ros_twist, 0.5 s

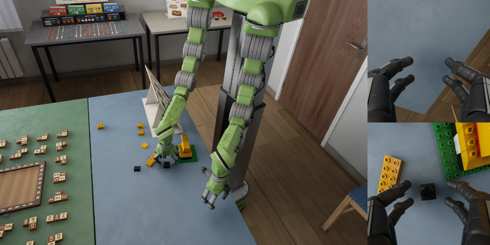R 433 61 43, -12 -14 -98, -77 64 0, 58, tips 19 -37 146, 18 37 146, -18 37 146, -18 -37 146. L 403 417 120, 0 0 -100, -99 -16 0, 53, tips 19 35 146, 18 -35 146, -18 -34 146, -18 35 147. Base. Camera 876 850 1074, -43 -63 -65, -84 55 2

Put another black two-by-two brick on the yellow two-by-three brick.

right_twist: {linear: {x: 0.026, y: 0.035, z: 0.010}, angular: {x: 0.26, y: -0.20, z: 0.18}}
right_gripper: {position: 0.060}
right_thumb: {thumb_x: 0.000, thumb_y: 0.000, thumb_z: 0.000}
right_index: {index_x: 0.000, index_y: 0.000, index_z: 0.000}
right_middle: {middle_x: 0.000, middle_y: 0.000, middle_z: 0.000}
right_ring: {ring_x: 0.000, ring_y: 0.000, ring_z: 0.000}
left_twist: {linear: {x: 0.000, y: 0.000, z: 0.000}, angular: {x: 0.00, y: 0.00, z: 0.00}}
left_gripper: {position: 0.054}
left_thumb: {thumb_x: 0.000, thumb_y: 0.000, thumb_z: 0.000}
left_index: {index_x: 0.000, index_y: 0.000, index_z: 0.000}
left_middle: {middle_x: 0.000, middle_y: 0.000, middle_z: 0.000}
left_ring: {ring_x: 0.000, ring_y: 0.000, ring_z: 0.000}
cmd_vel: {linear: {x: 0.000, y: 0.000}, angular: {z: 0.000}}
